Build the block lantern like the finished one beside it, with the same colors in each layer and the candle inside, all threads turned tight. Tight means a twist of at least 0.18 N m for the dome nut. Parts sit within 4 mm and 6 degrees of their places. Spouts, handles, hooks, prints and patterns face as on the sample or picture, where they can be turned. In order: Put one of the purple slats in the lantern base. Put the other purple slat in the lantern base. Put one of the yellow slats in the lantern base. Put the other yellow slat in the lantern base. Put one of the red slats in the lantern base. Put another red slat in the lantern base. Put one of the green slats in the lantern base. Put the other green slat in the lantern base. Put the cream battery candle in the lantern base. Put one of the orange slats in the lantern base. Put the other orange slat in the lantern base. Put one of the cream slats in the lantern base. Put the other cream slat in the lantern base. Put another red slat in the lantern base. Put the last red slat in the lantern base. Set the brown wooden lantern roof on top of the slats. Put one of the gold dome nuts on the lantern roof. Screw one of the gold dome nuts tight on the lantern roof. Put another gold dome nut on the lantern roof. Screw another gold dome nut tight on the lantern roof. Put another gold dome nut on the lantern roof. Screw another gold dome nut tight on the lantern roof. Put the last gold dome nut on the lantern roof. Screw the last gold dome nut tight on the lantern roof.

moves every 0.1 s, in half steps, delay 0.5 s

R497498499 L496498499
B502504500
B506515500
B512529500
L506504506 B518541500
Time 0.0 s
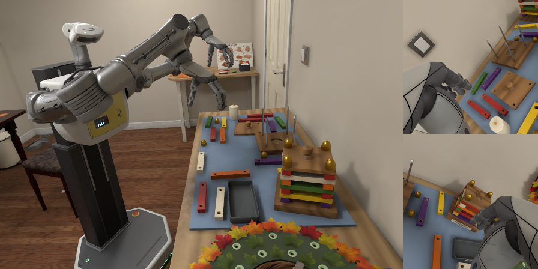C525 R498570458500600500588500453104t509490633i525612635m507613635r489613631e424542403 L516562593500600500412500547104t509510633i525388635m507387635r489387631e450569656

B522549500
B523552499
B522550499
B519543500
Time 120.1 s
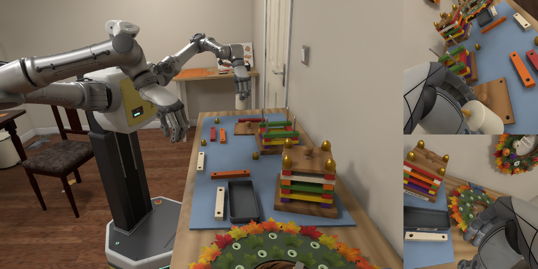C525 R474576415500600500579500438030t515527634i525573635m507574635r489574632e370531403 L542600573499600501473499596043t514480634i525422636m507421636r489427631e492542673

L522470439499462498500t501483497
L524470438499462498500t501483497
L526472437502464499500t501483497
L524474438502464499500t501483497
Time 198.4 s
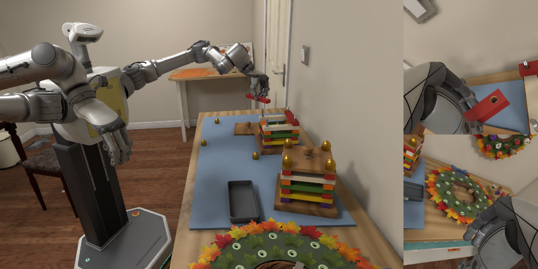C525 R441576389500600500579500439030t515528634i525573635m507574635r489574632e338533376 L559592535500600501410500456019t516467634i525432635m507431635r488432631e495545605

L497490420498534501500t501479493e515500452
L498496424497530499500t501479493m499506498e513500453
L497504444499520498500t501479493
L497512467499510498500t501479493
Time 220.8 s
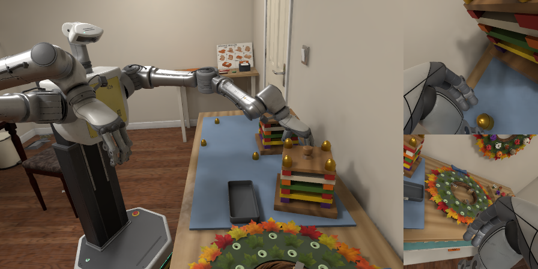C525 R441577389500600500579500439030t515528634i525573635m507574635r489574632e338533376 L578625462502600507412498547035t514475634i525424635m506424635r488423631e501569543

L497484503
L498466505
L499440504
L499420503
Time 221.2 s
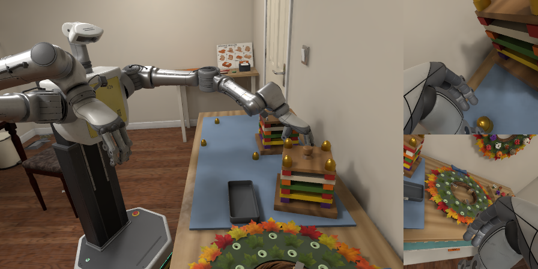C525 R441576389500600500579500439030t515528634i525573635m507574635r489574632e338533376 L578624463500600500412500547035t514475634i525424635m506424635r488423631e502569547

L497402503
L497396503
L499398503e490446478
L497410503e489450476
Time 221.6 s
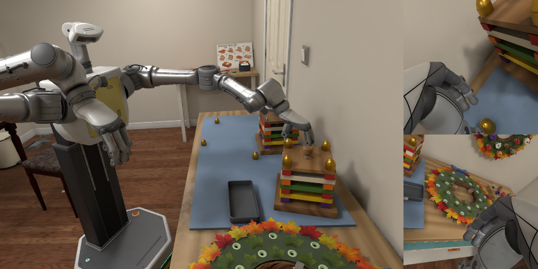C525 R441577389500600500579500439030t515528634i525573635m507574635r489574632e338533376 L578620463500600500412500547035t514475634i525424635m506424635r488423631e502567547

L498432505e491466480
L498456505e492478479
L499478504e495494485
L499492503e496500484
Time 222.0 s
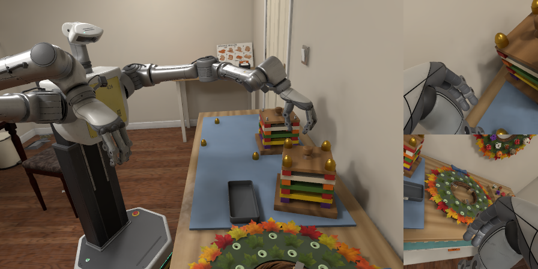C525 R441577389500600500579500439030t515528634i525573635m507574635r489574632e338532376 L578597463500600500412500547035t514475634i525424635m506424635r488423631e501555546

hold
hold
B500499500
B503493500
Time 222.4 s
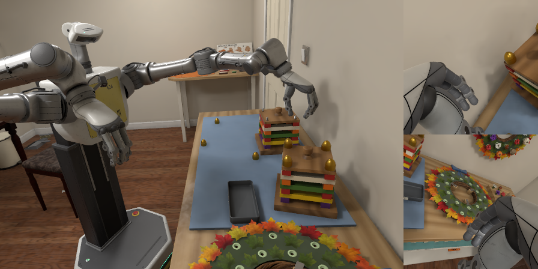C525 R441577389500600500579500439030t515528634i525573635m507574635r489574632e338533376 L578586463500600500412500547035t514475634i525424635m506424635r488423631e500549544

B508482500
B514470501
B518459501
B522450501
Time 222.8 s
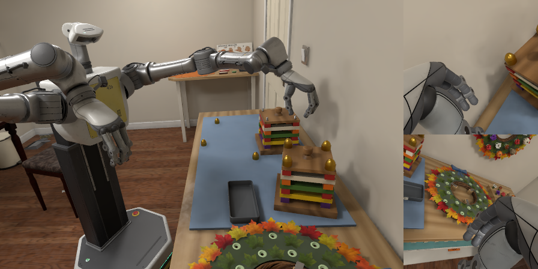C525 R441577389500600500579500439030t515528634i525573635m507574635r489574632e338533376 L578586463500600500412500547035t514475634i525424635m506424635r488423631e499549544

B524445501
B525444501
B524446501
B522451500
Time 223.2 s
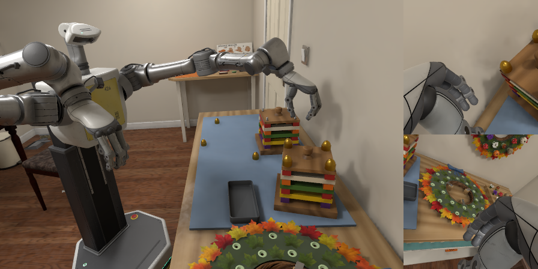C525 R441576377500600499579500439030t515528634i525573635m507574635r489574632e338533363 L578586451500600500412500547035t514475634i525424635m506424635r488423631e499549531

B518458500
B514468500
B509481501
hold
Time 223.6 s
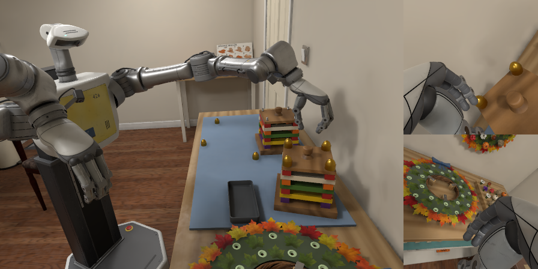C525 R439577350500600500579500439030t515528634i525573635m507574635r489574632e336533337 L576586424500600500412500547035t514475634i525424635m506424635r488423631e497549506

hold
hold
hold
L495500493500500500500
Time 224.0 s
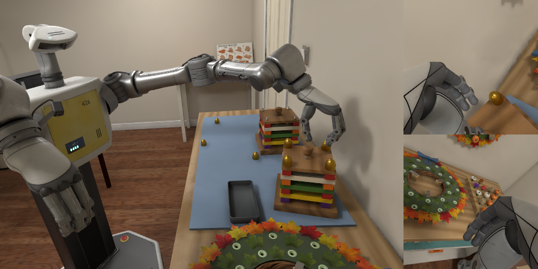C525 R438577335500600500579500439030t515528634i525573635m507574635r489574632e335533324 L575586409500600501412500547035t514475634i525424635m506424635r488423631e496549493

hold
hold
hold
hold
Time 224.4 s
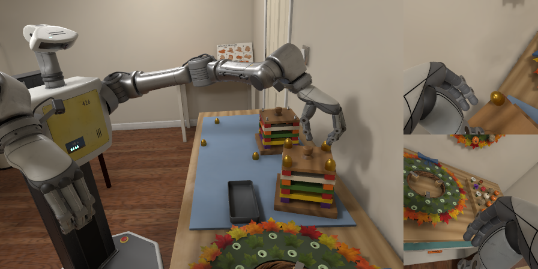C525 R439576336500600499579500439030t515528634i525573635m507574635r489574632e336533322 L575586411500600500411500547035t514475634i525424635m506424635r488423631e496549491

hold
L497492516t500501500i500499500m500499500r500499500
L499486532500498500500
L504486563500492500500
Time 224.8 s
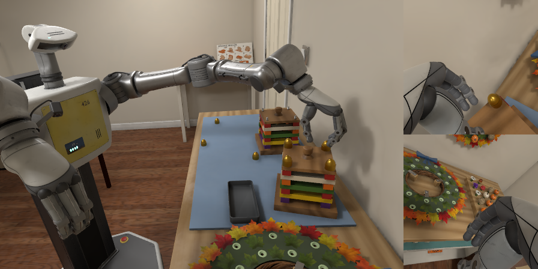C525 R438577335500600500579500439030t515528634i525573635m507574635r489574632e335533322 L575586409500600500412500547035t514475634i525424635m506424635r488423631e496549490

L504492586500488500500
L505500602498484501500
L506510611498482501500e507502591
L508524610501480502500e501506585
